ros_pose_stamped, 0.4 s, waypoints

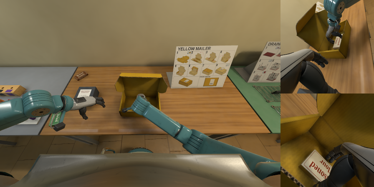R 431 -6 22, 0 -8 -100, 100 -4 0, 73, tips 15 0 125, 22 89 126, 4 89 126. L 337 241 132, -1 0 -100, -71 70 0, 85, tips 15 4 124, 21 -97 125, 5 -97 125. Base. Head 0 55. Camera 127 0 593, 58 0 -82, 0 -100 0
right_pose: {position: {x: 0.4309, y: -0.0060, z: 0.0224}, orientation: {x: 0.722, y: 0.691, z: -0.028, w: 0.026}}
right_gripper: {position: 0.0734}
right_thumb: {thumb_x: 0.0153, thumb_y: 0.0004, thumb_z: 0.1246}
right_index: {index_x: 0.0215, index_y: 0.0889, index_z: 0.1256}
right_middle: {middle_x: 0.0041, middle_y: 0.0886, middle_z: 0.1257}
left_pose: {position: {x: 0.3374, y: 0.2410, z: 0.1325}, orientation: {x: 0.385, y: -0.923, z: -0.002, w: 0.003}}
left_gripper: {position: 0.0854}
left_thumb: {thumb_x: 0.0148, thumb_y: 0.0036, thumb_z: 0.1244}
left_index: {index_x: 0.0213, index_y: -0.0970, index_z: 0.1253}
left_middle: {middle_x: 0.0045, middle_y: -0.0967, middle_z: 0.1254}
base: {forward: 0.0000, left: 0.0000, turn_left: 0.000}
head: {pan: -0.001, tilt: 0.956}

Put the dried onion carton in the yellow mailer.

right_pose: {position: {x: 0.4295, y: -0.0062, z: 0.0597}, orientation: {x: 0.722, y: 0.691, z: -0.028, w: 0.026}}
right_gripper: {position: 0.0716}
right_thumb: {thumb_x: 0.0153, thumb_y: 0.0030, thumb_z: 0.1246}
right_index: {index_x: 0.0215, index_y: 0.0903, index_z: 0.1255}
right_middle: {middle_x: 0.0041, middle_y: 0.0901, middle_z: 0.1256}
left_gripper: {position: 0.0859}
left_thumb: {thumb_x: 0.0149, thumb_y: 0.0035, thumb_z: 0.1245}
left_index: {index_x: 0.0213, index_y: -0.0971, index_z: 0.1253}
left_middle: {middle_x: 0.0046, middle_y: -0.0968, middle_z: 0.1254}
base: {forward: 0.0000, left: -0.0001, turn_left: 0.000}
